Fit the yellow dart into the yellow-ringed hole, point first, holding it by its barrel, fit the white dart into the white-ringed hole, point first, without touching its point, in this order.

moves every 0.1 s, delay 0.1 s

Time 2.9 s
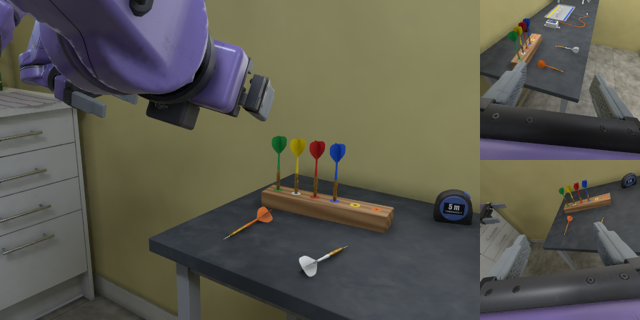C516 R497516368520530593593523473094e465463244 L443537482588530463458511410094e433461458

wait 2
L503501500498499501500
L507502500496498502500
L512505500493497503500e501498498
L518507500490496505500e500497497
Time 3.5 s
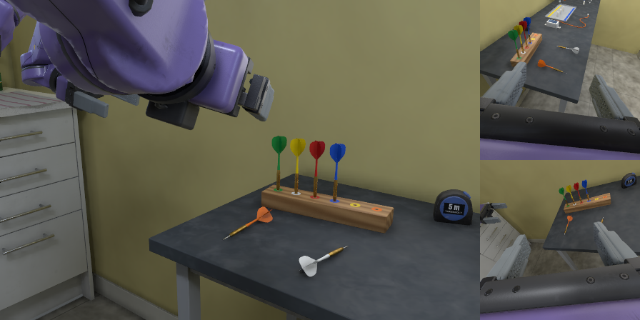C516 R497516368520530593593523473094e465463244 L445537482588530463460506409094e434460457

L523509500488494507500e500495496
L527512499485493509500e502494494
L530515497484492512500e503494493
L533519495482492514500e503494492
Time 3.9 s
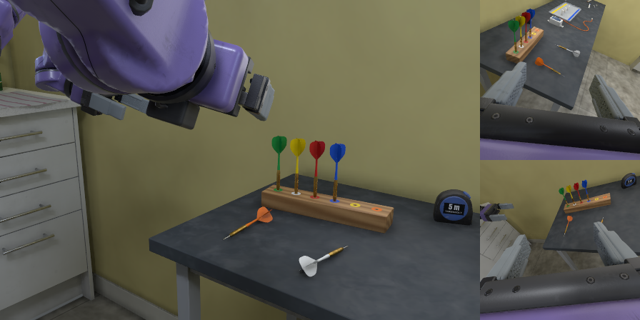C516 R497516368520530593593523473094e465463244 L453541482588532464466490407094e434459456

L536522492482492517500e504492490
L537525488483491520500e504492489
L536528485484491522500e504490487
L534530482486491524500e504490487
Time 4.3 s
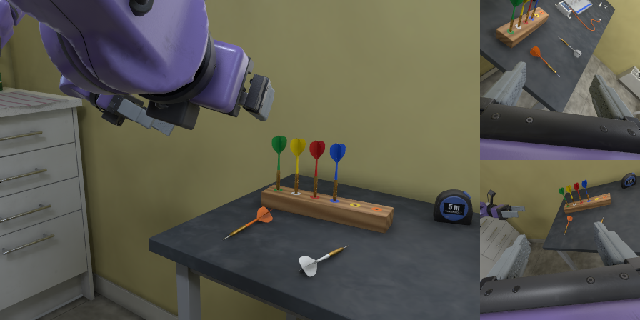C516 R497516368520530593593523473094e465463244 L467550478583544465483460410094e435456452

L532531480489491526500e504490486
L529531480492491527500e503489485
L526530480497491528500e503489484
L523528482501491527500e503489484
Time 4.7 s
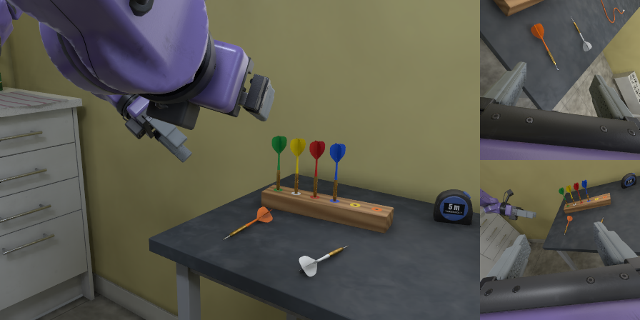C516 R497516368520530593593523473094e465463244 L477560472571562466504448415094e436454449

L520523484505491525500e502488483
L518519488509491523500e502489483
L517514492513491520500e501489482
L517508496516491517500e501489483
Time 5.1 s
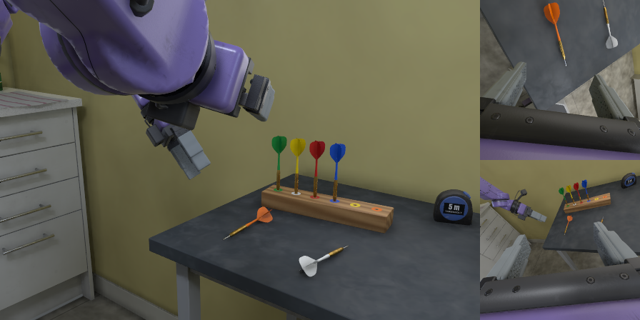C516 R497516368520530593593523473094e465463244 L484569466552582477528459413094e437450444

L518502500518490513500e500490483
L519496502519490509500e500491484
L520491504520491505500e499492485
L520486504519492501500e499492486
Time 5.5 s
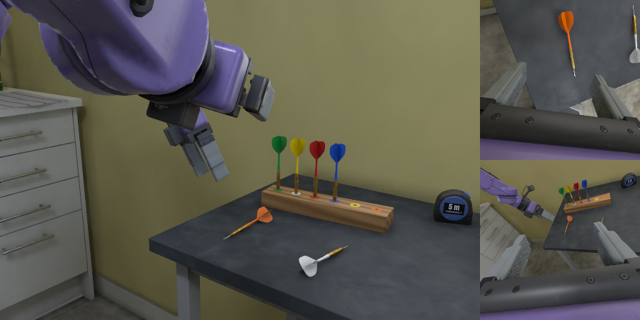C516 R497516368520530593593523473094e465463244 L491569466540592502543483411094e437447438

L520484503518493499500e498493488
L519482503516494497500e498494489
L517482502514494496500
L516483501512495495500
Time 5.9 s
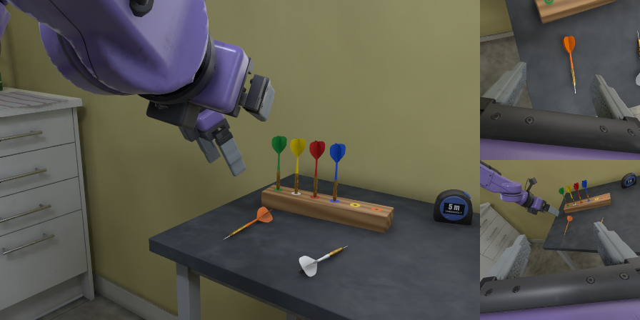C516 R497516368520530593593523473094e465463244 L498564467540588525550502414094e437444433

L513486500510496496500
L509489500507498497500e500498495
L506493500504499498500e500498497
Le499499499
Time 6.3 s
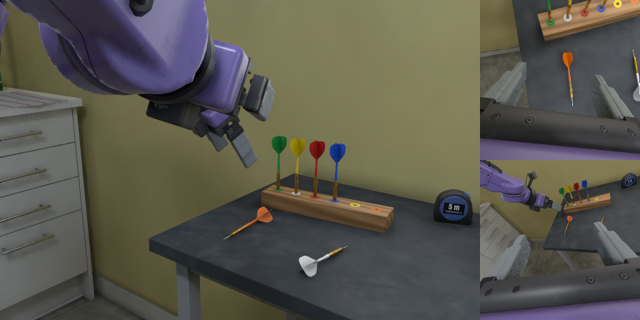C516 R497516368520530593593523473094e465463244 L503559467543582537554509417094e436443431

hold
hold
hold
L501501501502499500493
L503502501503498499478
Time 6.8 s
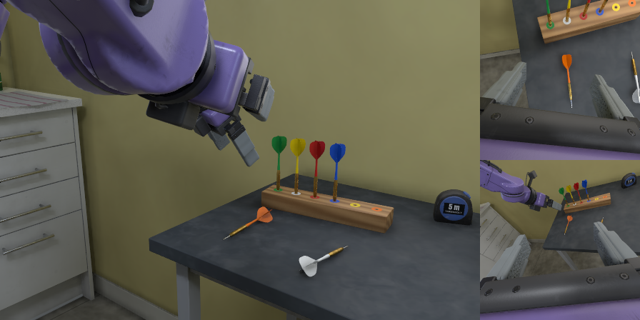C516 R497516368520530593593523473094e465464244 L503559467543582537555509417094e436443431

L507504502506495498500
L511505503508493496483
L516508503511489492500e524515504
L521510504512487488480e531520503
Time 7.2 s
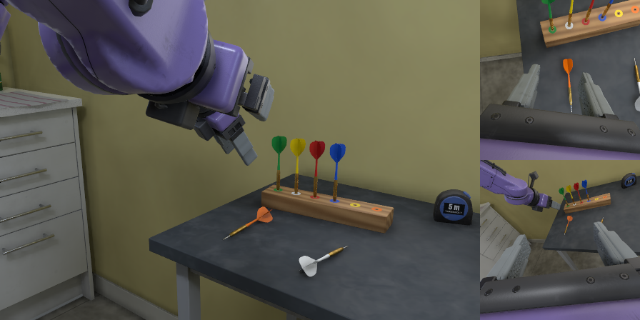C516 R497516368520530593593523473094e465463244 L506560468543578546560514421055e441446432

L527514504510484484500e538527502
L531517506507482482487
L536523510503483483500
L539527515501486486500
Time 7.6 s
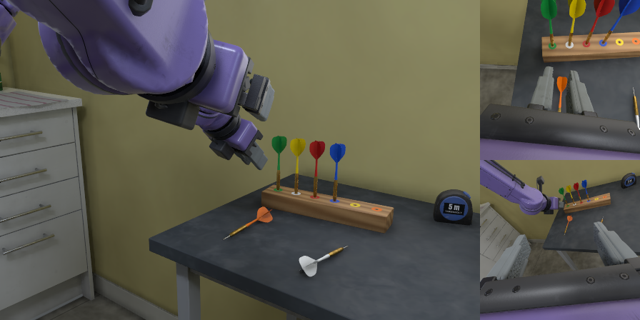C516 R497516368520530593593523472094e465463244 L515565470545563563577509437022e455457433

L536527520501490490500
L528523521502494494500
L518516518502497496500
L511509513502498498500
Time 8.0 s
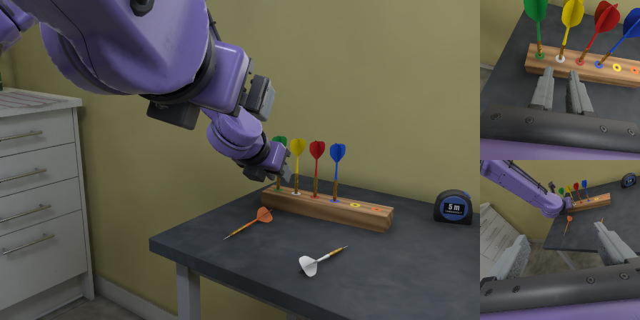C516 R498516368520530593593523472094e465463244 L527574476544557569584501447022e464470435

L505504507
hold
hold
hold
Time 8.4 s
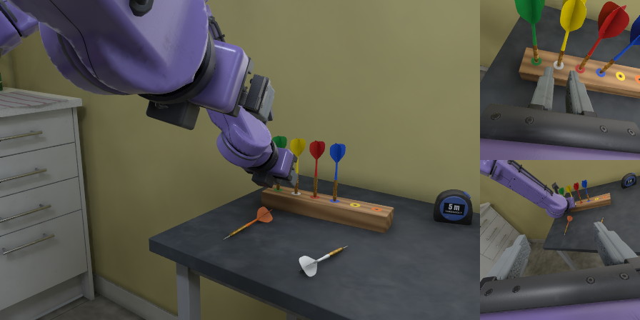C516 R497516368520530593593523473094e465463244 L529576479543556571585500448022e465472436

L501501502
L502504504
L504508508e504508501
L507511512500501500500e505512503
L510513517e505516506
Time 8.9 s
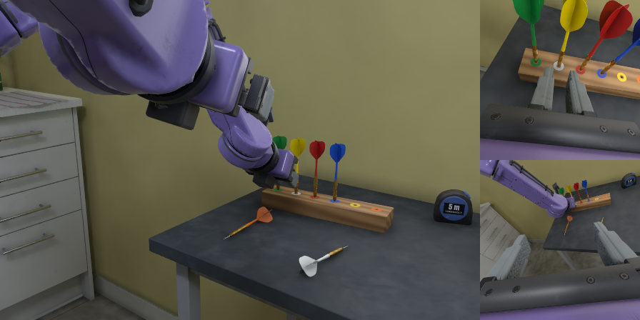C516 R497516368520530593593523473094e465463244 L530578480543556571585500448022e466474436

L512513521e504518508
L512511521
L511507519
L508503514
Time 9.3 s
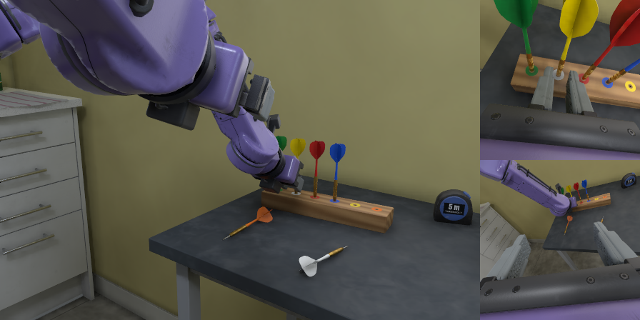C516 R497516368520530593593523473094e465463244 L534582488544556571585500447022e467481439

L505501509
L503499505
hold
hold
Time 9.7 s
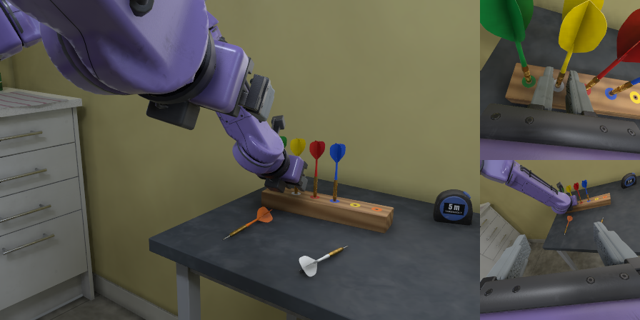C516 R497516368520530593593523473094e465463244 L536583491544556570585500447022e467482440

hold
L500500500500500500478
hold
hold
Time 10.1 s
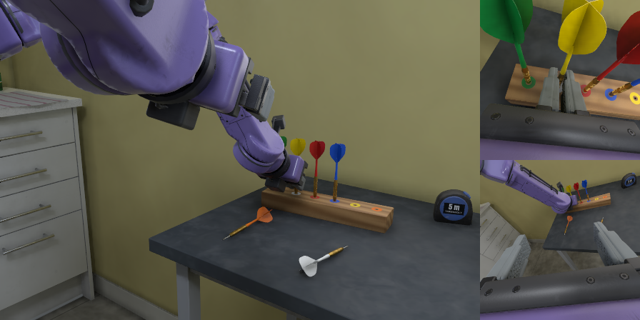C516 R497516368520530593593523473094e465463244 L536583491544556570585500447007e467482440

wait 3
L500494500
L500487500
L500480500
L499478499
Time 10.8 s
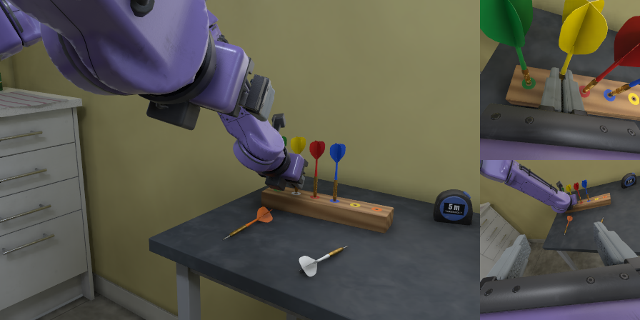C516 R497516368520530593593523473094e465463244 L536581491544556570585500447006e467481440

L499480500
L499485499
L499491497
L497496492
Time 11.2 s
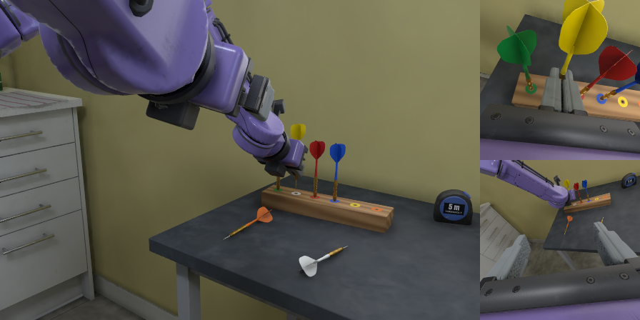C516 R497516368520530593593523473094e465463244 L536574491544556570585500447006e464475440

L496498482e502493489
L498497473500499500500e505493484
L507496463500497500500e509495477
L519496457500496500500e513502474
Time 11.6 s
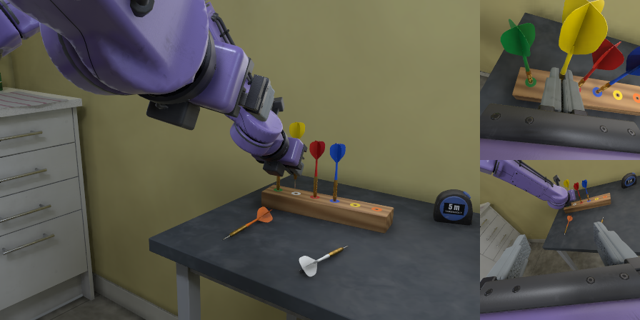C516 R497516368520530593593523473094e465464244 L535573486544556570585500447006e464473437

L533498458500495500500e518512473
L544499465500495500500e520522476
L551501477499495500500e520532482
L552504489499496500500
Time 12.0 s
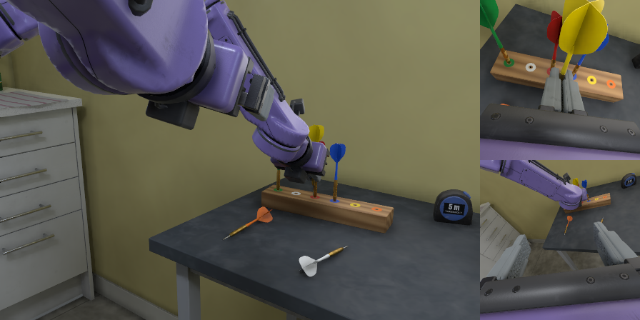C516 R497516368520530593593523473094e465463244 L547572470539556573588500453006e472479426

L546505502
L535506511500499500500
L523504514
L513503512501500499500
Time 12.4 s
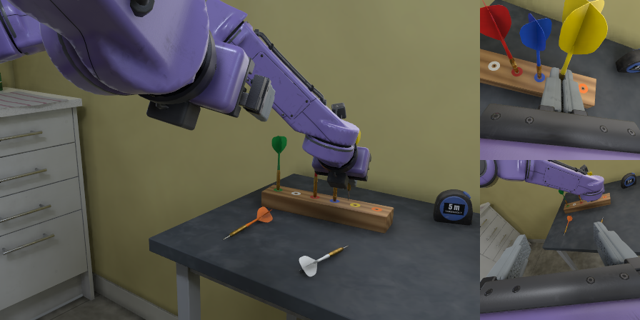C516 R497516368520530593593523473094e465463244 L562574470536557574590501456006e476493425

L506501508
hold
hold
hold
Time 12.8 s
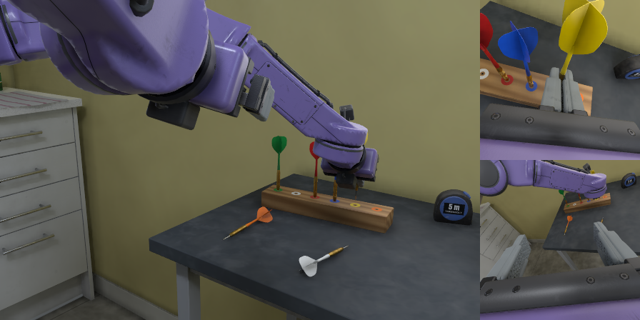C516 R497516368520530593593523473094e465463244 L565574473537556575590500456006e476495426

hold
L500501501
L500502501
L500504501
L500504500
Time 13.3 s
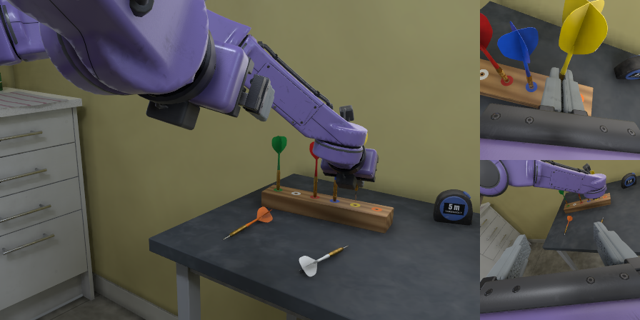C516 R497516368520530593593523473094e465463244 L565575473537556575590500456006e476496426

L500505500
L500505500
L500505500
L500505500
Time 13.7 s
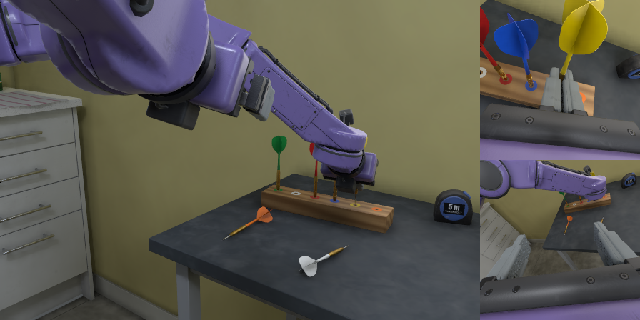C516 R497516368520530593593523473094e465463244 L565577473537556575590500456006e476498426

L500506500
L500507500
L500507500
L500506500
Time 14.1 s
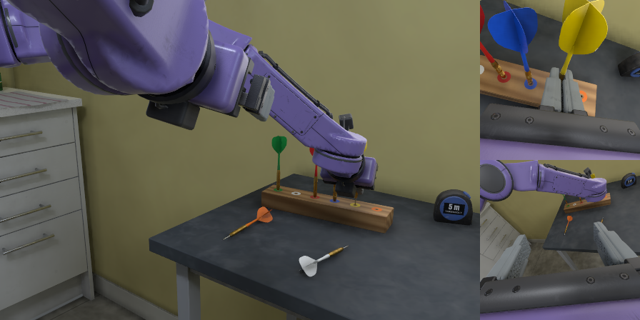C516 R497516368520530593593523473094e465463244 L565579473537556575590500456006e477499426

L500505500
L500506500
L500506500
L500506500
